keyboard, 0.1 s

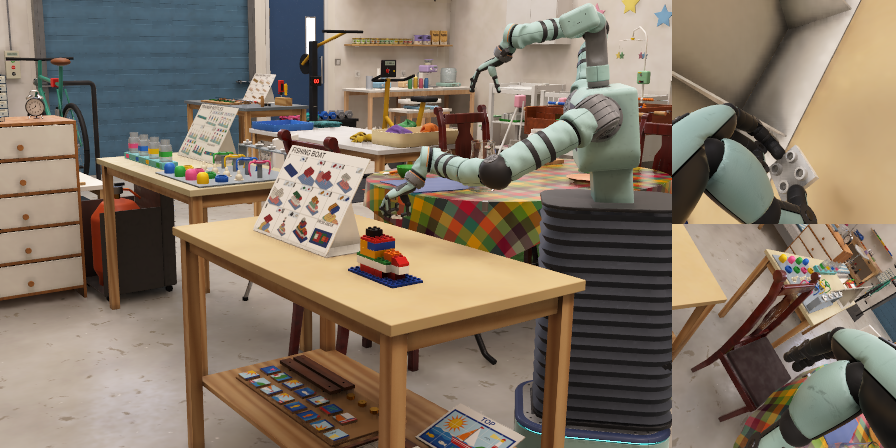R 504 129 2772, 0 100 0, -80 0 60, 81, tips 13 -10 103, 18 89 104, 3 90 105. L 178 491 2374, 0 100 1, 99 0 14, 17, tips 14 -17 91, 14 -57 92, 5 -37 55. Base. Camera 563, 0 21 98, 100 0 0

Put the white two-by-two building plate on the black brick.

L> r7 s23 q1 x3
